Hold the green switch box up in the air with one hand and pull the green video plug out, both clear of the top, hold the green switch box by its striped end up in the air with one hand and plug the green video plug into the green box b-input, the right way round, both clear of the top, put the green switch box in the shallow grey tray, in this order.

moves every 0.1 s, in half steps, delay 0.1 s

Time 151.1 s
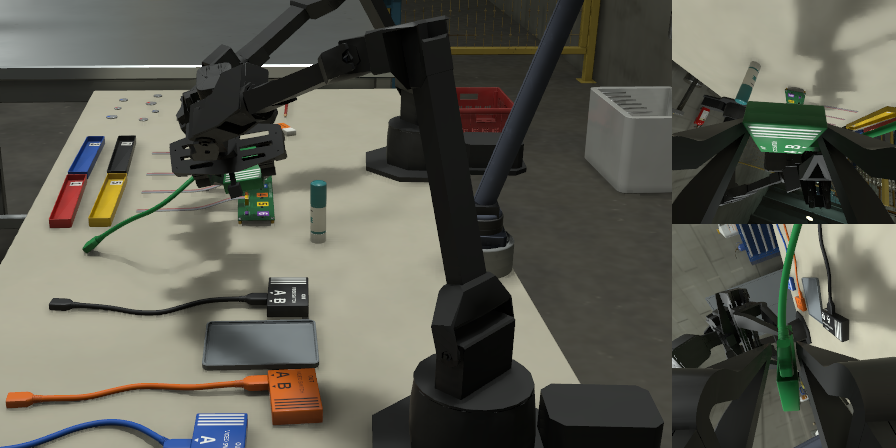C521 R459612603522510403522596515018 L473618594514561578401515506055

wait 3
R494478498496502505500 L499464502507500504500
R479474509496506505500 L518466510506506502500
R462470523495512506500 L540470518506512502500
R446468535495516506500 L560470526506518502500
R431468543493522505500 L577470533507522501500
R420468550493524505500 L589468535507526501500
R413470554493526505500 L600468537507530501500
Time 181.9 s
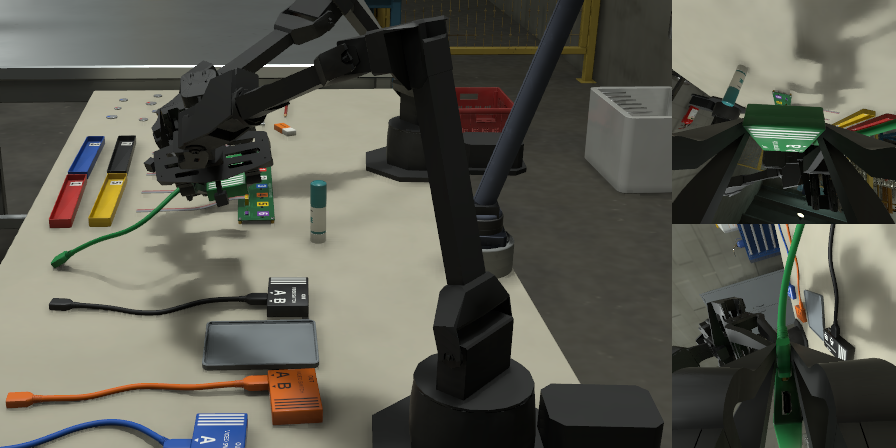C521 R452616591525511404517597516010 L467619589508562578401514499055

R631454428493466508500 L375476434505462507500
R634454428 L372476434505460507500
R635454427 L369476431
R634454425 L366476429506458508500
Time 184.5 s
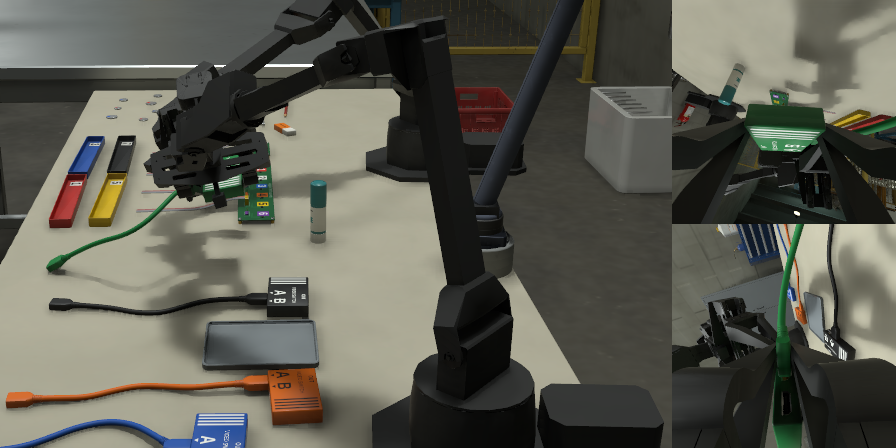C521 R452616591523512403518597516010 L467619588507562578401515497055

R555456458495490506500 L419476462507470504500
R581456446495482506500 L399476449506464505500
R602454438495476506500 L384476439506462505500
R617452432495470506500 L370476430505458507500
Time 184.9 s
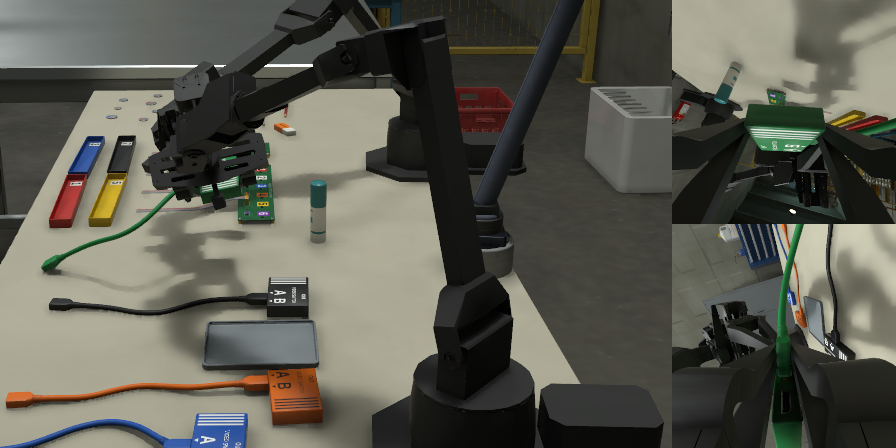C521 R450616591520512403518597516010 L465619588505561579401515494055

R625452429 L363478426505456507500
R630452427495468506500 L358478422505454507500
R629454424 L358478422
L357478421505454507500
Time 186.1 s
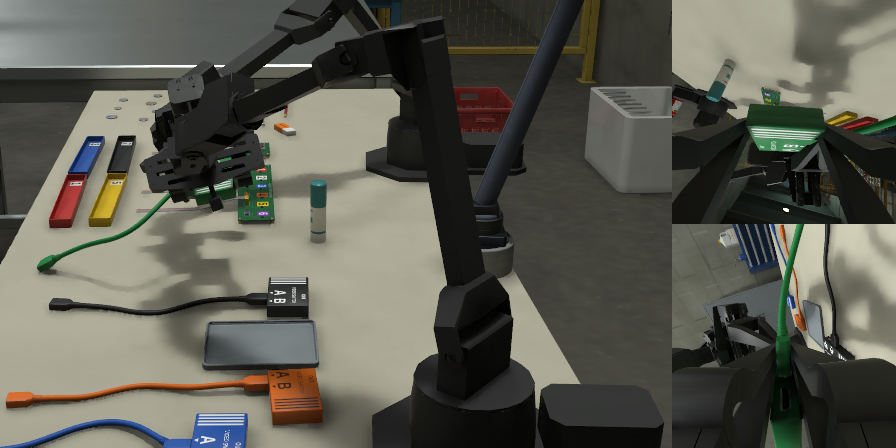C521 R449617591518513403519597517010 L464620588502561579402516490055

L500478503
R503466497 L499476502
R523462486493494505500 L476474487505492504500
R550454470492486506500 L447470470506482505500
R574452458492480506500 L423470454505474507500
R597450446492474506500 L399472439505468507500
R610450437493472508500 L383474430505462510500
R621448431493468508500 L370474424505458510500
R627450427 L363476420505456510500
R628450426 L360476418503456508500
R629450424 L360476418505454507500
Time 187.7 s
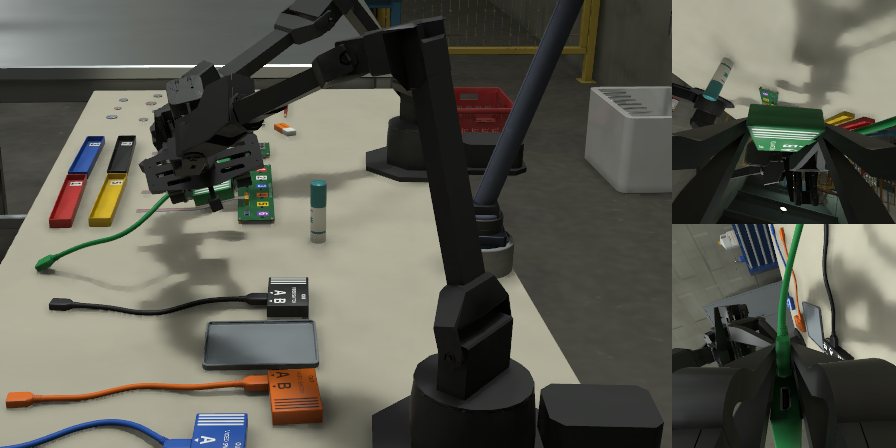C521 R448617591517514402519597517010 L463620588501561579402516488055

R609448438492472506500 L395474438506468508500
R576450455492480506500 L428474461505480507500
R542452476492488506500 L459474480506490505500
R510456495492496506500 L491472498507500504500
R489456506492502506500 L512470510506506502500
R471458515492508506500 L530470518506510502500
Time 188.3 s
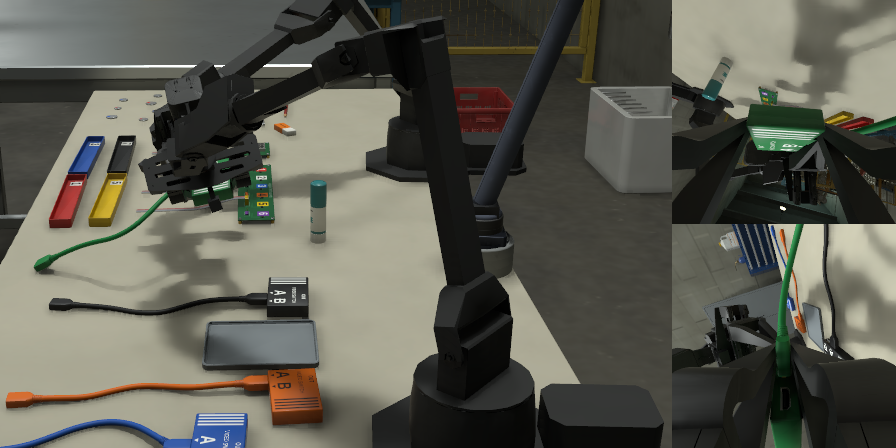C521 R448617591517514402519597517010 L463620588501561579402516488055

R466458518 L533470520506512502500
hold
R475458513493506505500 L519470514505506504500
R490458505493502505500 L503472508505500504500
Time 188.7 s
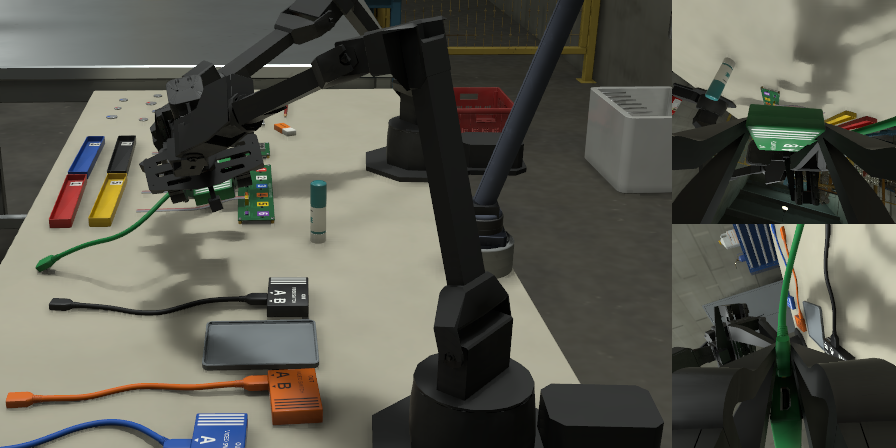C521 R449617591518513403519597517010 L463620588502561579402517490055

R495458503 L499472504
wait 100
L496472505
hold
hold
hold
hold
hold
hold
hold
hold
hold
hold
hold
hold
hold
hold
hold
hold
hold
hold
hold
hold
hold
hold
hold
hold
hold
hold
hold
hold
hold
hold
hold
hold
hold
hold
hold
hold
hold
hold
hold
hold
hold
hold
hold
hold
hold
hold
hold
hold
hold
hold
hold
hold
hold
hold
hold
hold
hold
hold
hold
hold
hold
hold
hold
hold
hold
hold
hold
hold
hold
hold
hold
hold
hold
hold
hold
hold
hold
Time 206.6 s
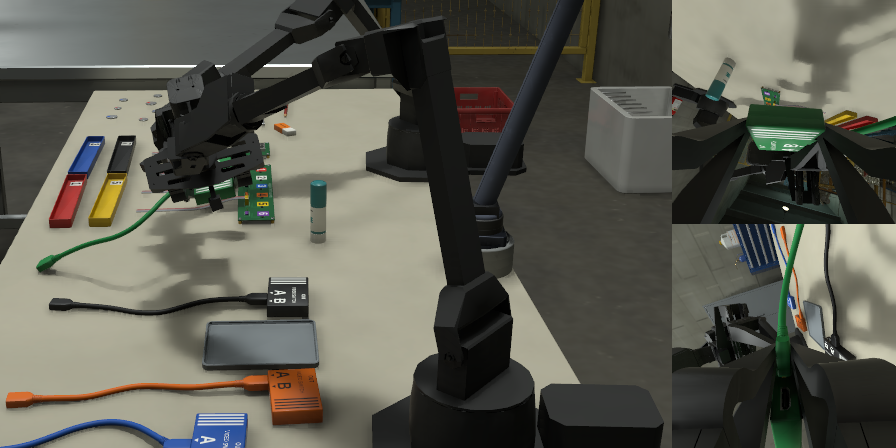C521 R449617591518513402519597517010 L463620588502561579402516490055

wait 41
R493460502493502508532
hold
hold
hold
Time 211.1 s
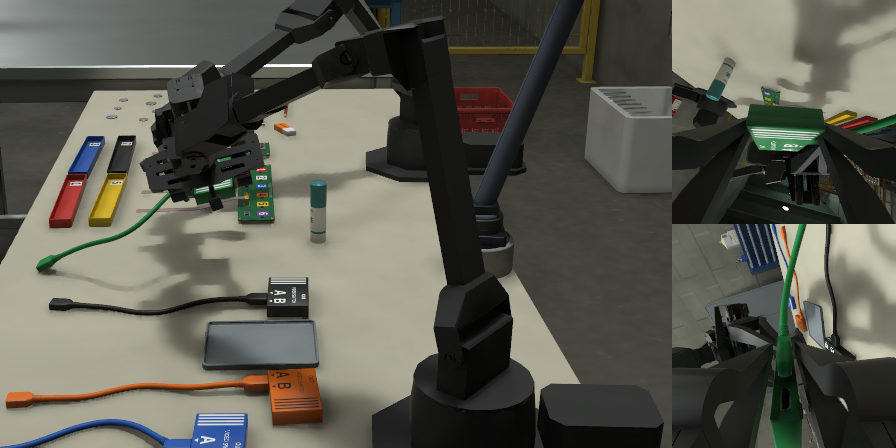C521 R449617591518513402519597516024 L463620588502561579402516490055

hold
R494460500493500505500
R493458505
R494450513
R490446526493502508500
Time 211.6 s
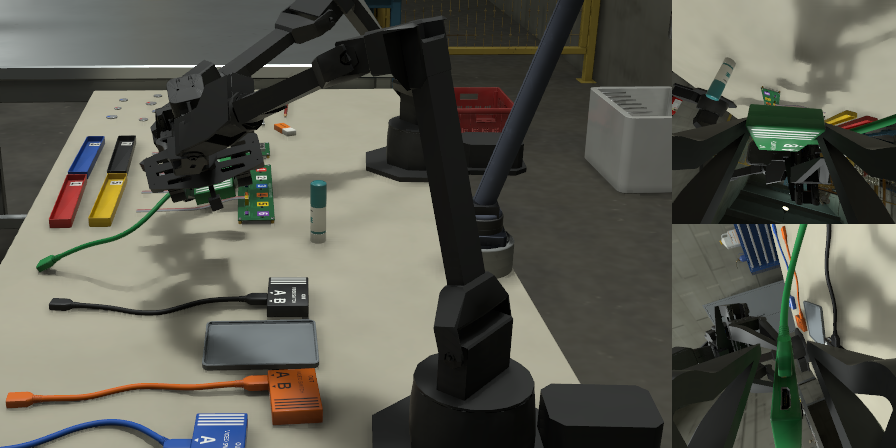C521 R449616591518513402519597516042 L463620588502561579402516490055

R488444538
R488444548 L498474499
R487446552 L506472481505498507500
R487448555 L514472456503498508500
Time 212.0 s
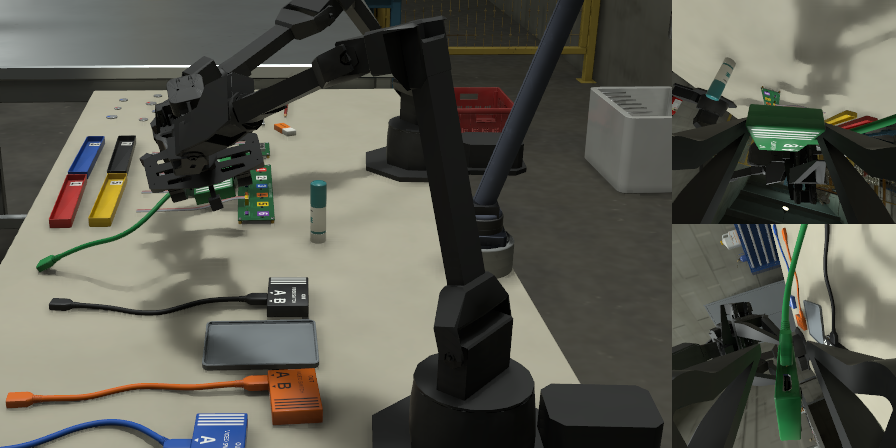C521 R448615595517513402519597516042 L463620588502561579402516490055

R490446555 L522472429502498513500
R492442554 L528472407499498513500
R497436553 L532478396498498514500
R501432548 L538484390497500513500
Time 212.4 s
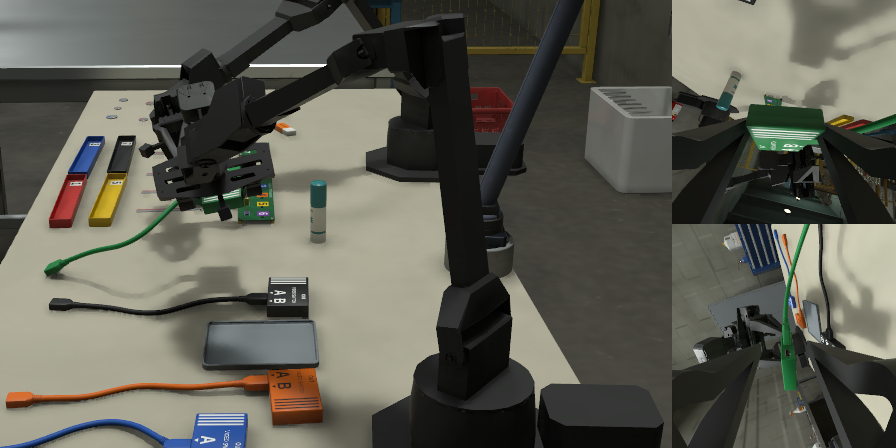C521 R447614602517513402519597516042 L467621579501563578401513490055

R505428546 L541488392497500513500
R509428545 L542490394495500512500
R509426545 L541492395494500513500
R509426545 L541496395494500513500
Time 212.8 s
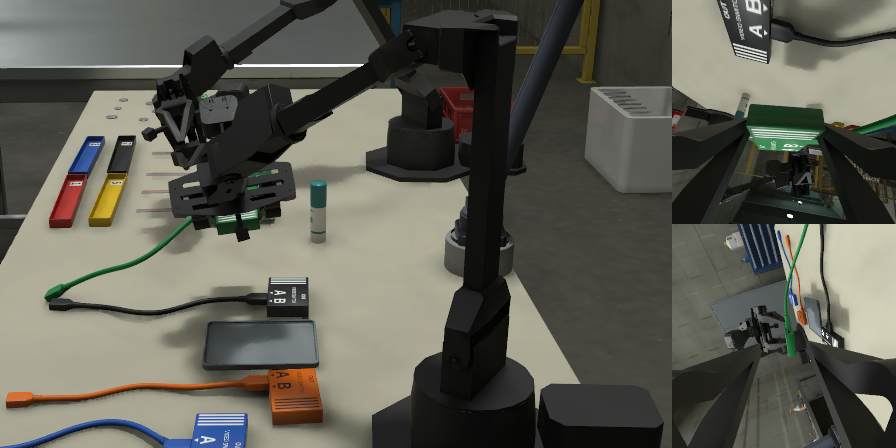C521 R447609609517512402518597515042 L474622562498566575401508490055

R507426543 L540506397495500515500
R507428541 L538520401493500515500
R507432538 L534536405493500515500
R508436533 L529550414491500513500
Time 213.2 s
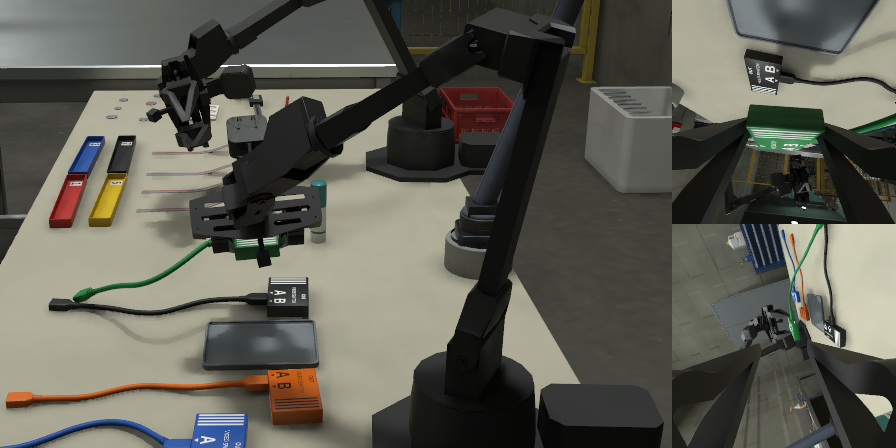C521 R448603615517512402518597515042 L481625546495569572400502491055

R508442531 L520568428492498509500
R505446525 L514574444492496506500
L511566460495496503500
R502460513 L506552471496498502500
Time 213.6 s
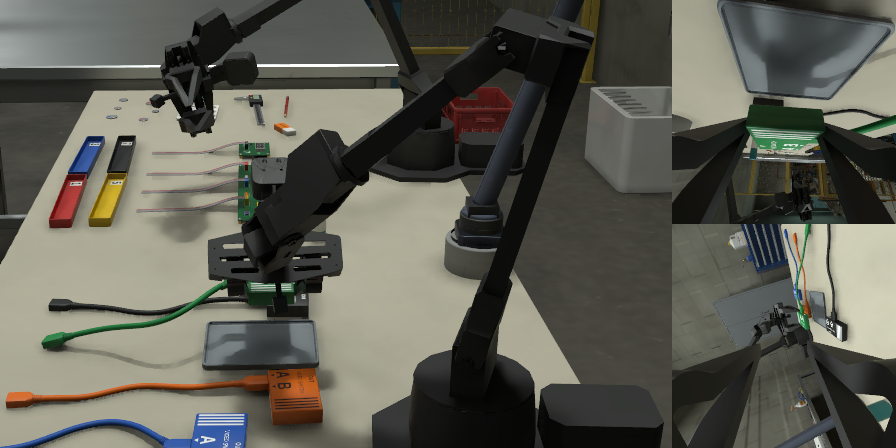C521 R449599619517512402518597515042 L486635533491573568400495492055

L502528483
L498512490
hold
hold
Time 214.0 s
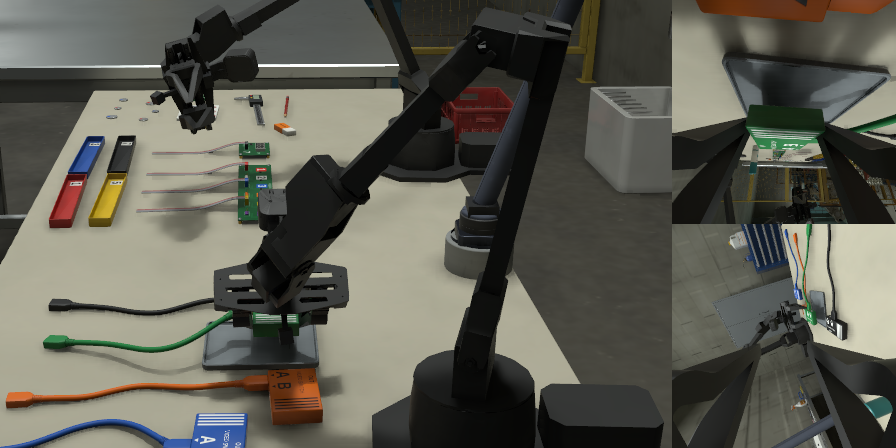C521 R449599620517512402518597515042 L487642530491575566400495493055

hold
hold
hold
R501470498494498510500 L488468508501496508500
R504474490491494516500 L481440518501496517500
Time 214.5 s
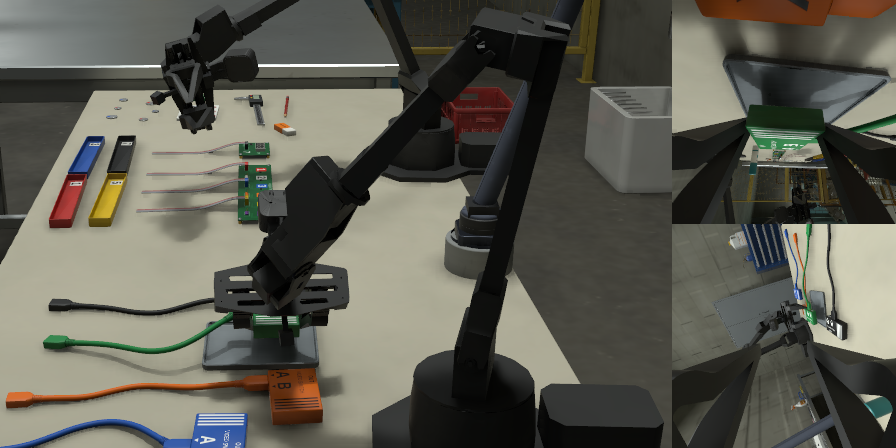C521 R449599620517512402518597515042 L487642530491575566400495492055

R504472483486490528500 L477404533500496524500
R507472474483486535500 L472380547501498530500
R511472469479484540500 L471374557500496534500
R513470466477482541500 L474378567500496537500
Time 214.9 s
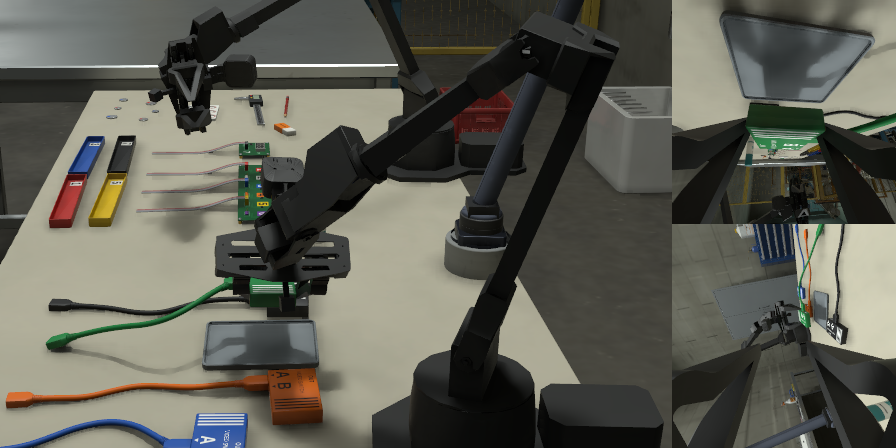C521 R450598619521510403504599511042 L485631533483575564401488488055

R515470468479484543500 L473394583498496538500
R513472469479484543500 L474408597496496539500
R513472469479484543500 L477418612496496541500
R513472469479482543500 L479422622497498543500
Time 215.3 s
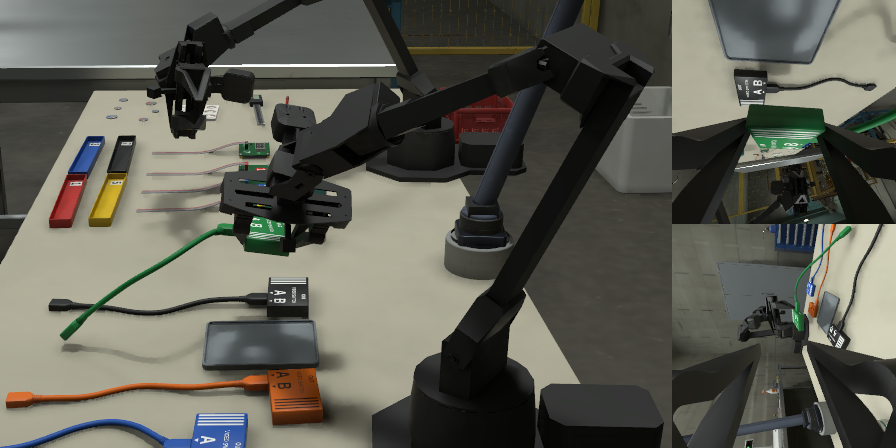C521 R452597614528506404482598501042 L482619545469574560405473484055

R514472472480482541500 L483428626497500543500
R514472472480484541500 L485432624497502543500
R515472473480484541500 L485436624496502544500
R516472472479484543500 L485434624496502544500
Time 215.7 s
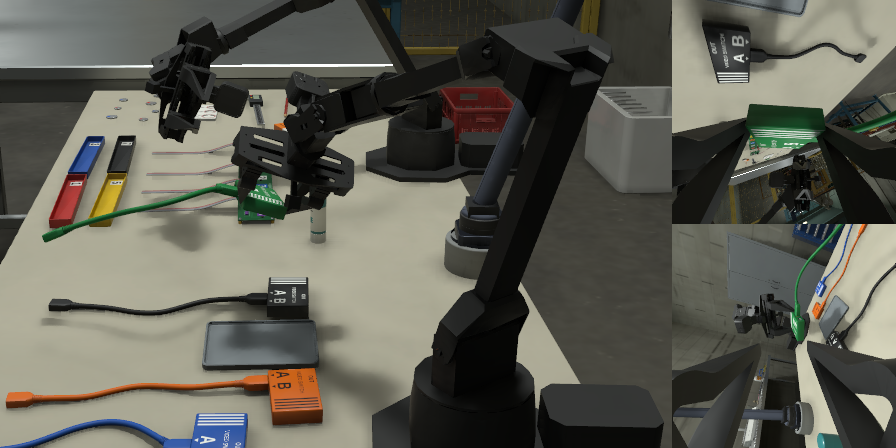C521 R454596610536503407460591488042 L480611564453569555413455481055

R515472473480484541500 L486436623494502543500
R514474475483484538500 L487438616496500541500
R511476478485486532500 L487446597497500534500
R510476482488488526500 L490450576500500527500
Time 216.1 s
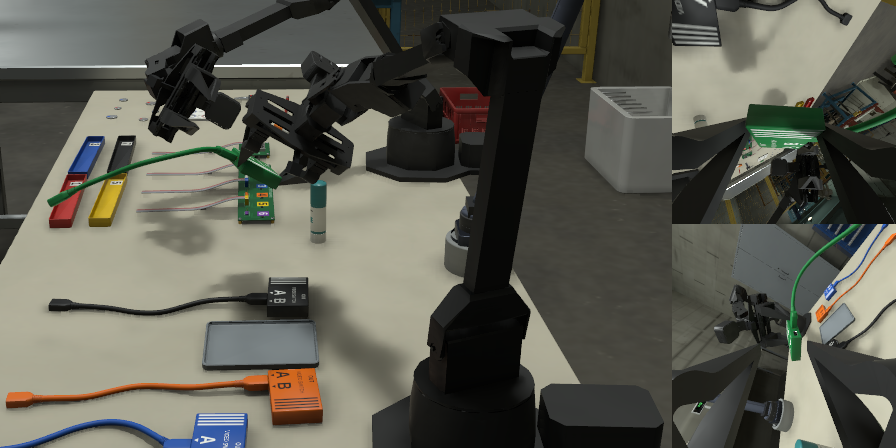C521 R455595607541503409447582478042 L478606579441562551422441482055

R509478487489492519500 L491458550503500518500
hold
R505478494 L497470519
hold
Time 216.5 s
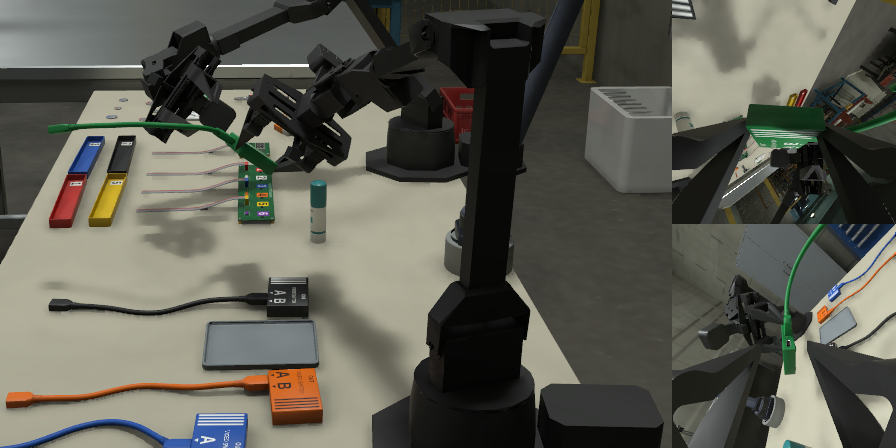C521 R456595606545503411441577474042 L477604586436558550427434483055

hold
hold
hold
hold
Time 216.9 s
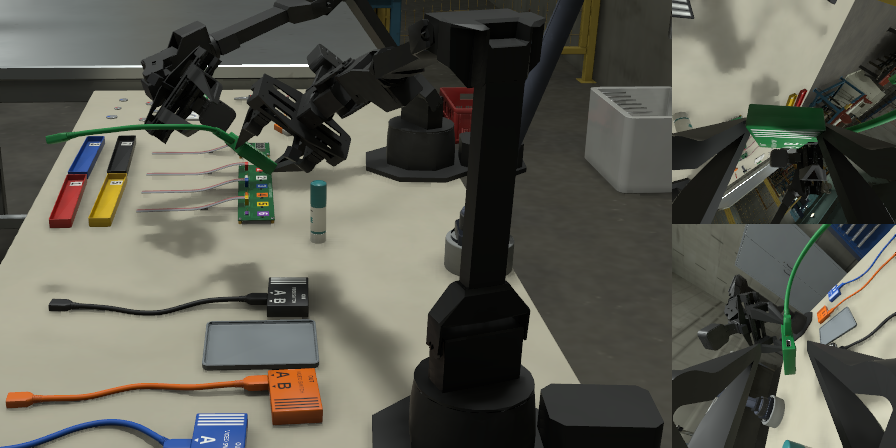C521 R456595606545503411441576473042 L477604586436558550427434483055

hold
hold
hold
hold
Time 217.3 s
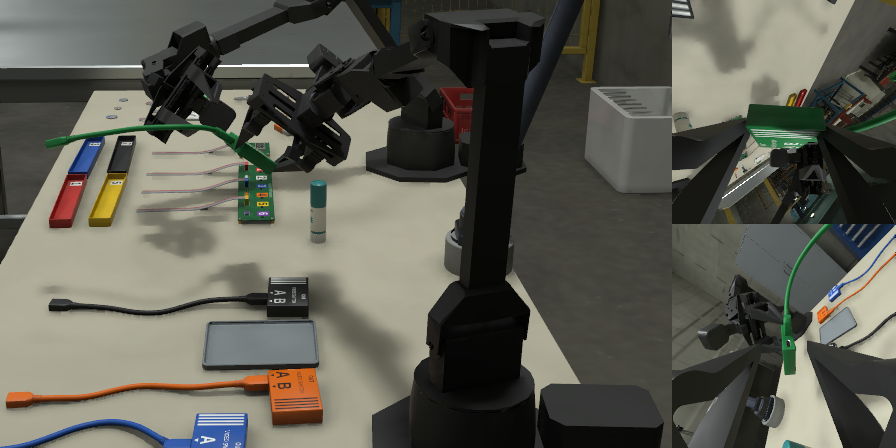C521 R456595606545503411441576473042 L477604586435558550427434483055

hold
hold
hold
hold
hold
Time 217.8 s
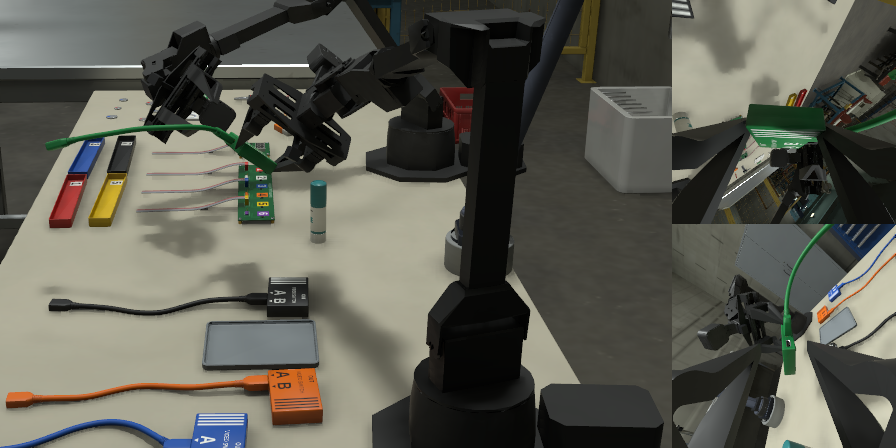C521 R456595606545503411441576473042 L477604586436558550427434483055

hold
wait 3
R510482485495500503500
R515488473493500499500
R522492456491502498500
